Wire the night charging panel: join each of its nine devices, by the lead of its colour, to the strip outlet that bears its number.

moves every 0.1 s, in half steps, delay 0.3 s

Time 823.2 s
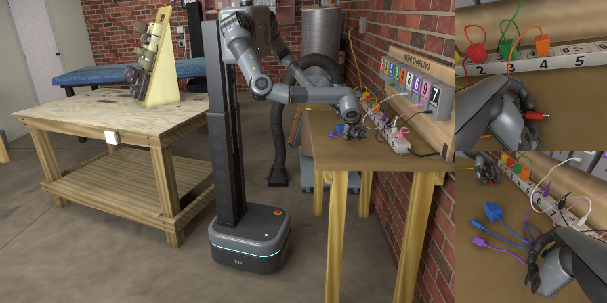C522 R623634581479594528588505547000t518545608i525557609m506545564r486543556e529568576 L654640677499589455402491484010t517472607i526435609m506456575r487460567e582559762

L501506502t500497500i500505500
Li500505500
Li499505500
Lt499498501i499505500
Lt499500500i500502499
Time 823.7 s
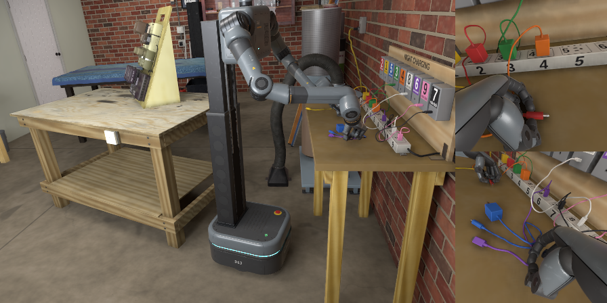C522 R623634581479594528588505547000t518545608i525557609m506545564r486543556e530568576 L654640677499589455402491484003t518468607i525441609m506456575r487460567e582559762

L498506501t500496499i500505497m500500498r500500498
Lt500493497i499508495m500500497r500500497
Lt500492498
Lm500500497r500500497
Lm500500497r500500497
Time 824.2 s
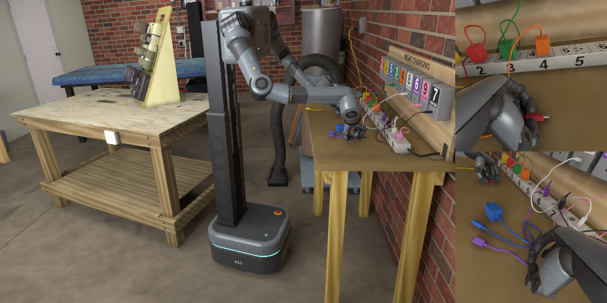C522 R623634581479594528588505547000t518545608i525557609m506545564r486543556e529568576 L654640677499589455402491484001t518468607i525445609m506456574r487460566e582559762

Lm500500497
L501504502t501489496i499509495m500500497r500500497
L501502502i499510494m500500497
L501498502m500500497r500500497
L499490503t502488495m500500497r500499497
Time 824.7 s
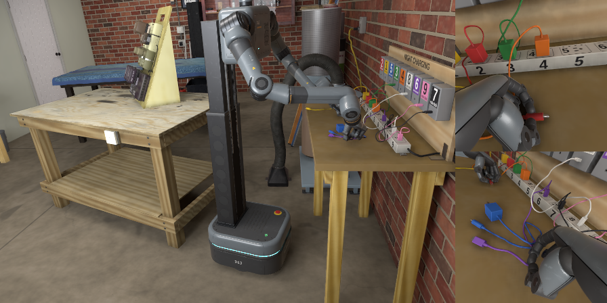C522 R623634581479594528588505547000t518545608i525557609m506545564r486543556e529568576 L654640677499589455402491484000t517467607i525446608m506456569r487459562e582559762

L500476500t502490496i499509495m500500497
L500462500500498500500t502494497i500506497r500499498
L500452500500496500500t502495498i500505498m500499498r500499499
L499444498500496500500r500499499e511470519
L503438501498492501500e514466520
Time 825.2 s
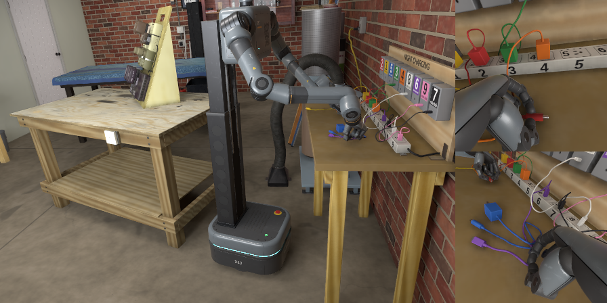C522 R623634581479594528588505547000t518545608i525557609m506545564r486543556e529568576 L654637677499589455402491484000t516466607i525446608m506456565r487459558e582558763

L506438508499488503500
L512442521500482504500
L520448532498474505500
L530456548497464508500t501493498i499506497
L539464563495452509500t501494498
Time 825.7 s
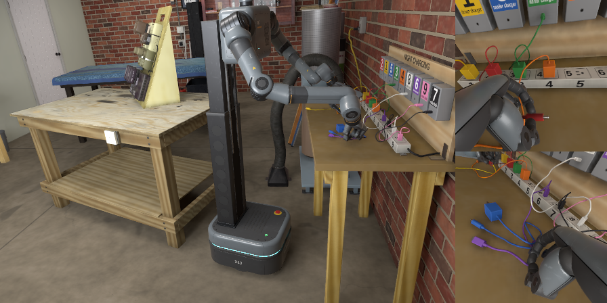C522 R623634581479594528588505547000t518545608i525557609m506545564r486543556e530568576 L655621679501589455404489476000t517467608i525446609m506455563r486457556e585550768

L546470573496446511500e503486507
L550474580496442511500e508488503
L553476583496440511500t502492497i499507496e510494497
L553478583497440512500t502491496i499508495e513498494
L553476581497440512500t502490495i499509494e517502489
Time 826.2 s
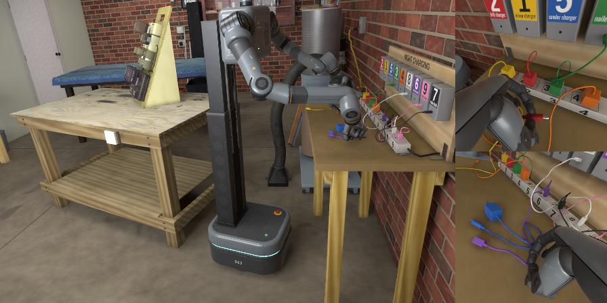C522 R623634581479594528588505547000t518545608i525557609m506545564r486543556e530568576 L665611694513588454422480440000t516467608i525446609m506455563r486457556e585545772

L553476583497438512500t503489495i499510494e522504485
L553476583497438512500t503488494i499511493e526504481
L553476581496440511500e530504474
L555476573496444511500e538504468
L556480562498448510500e545502460
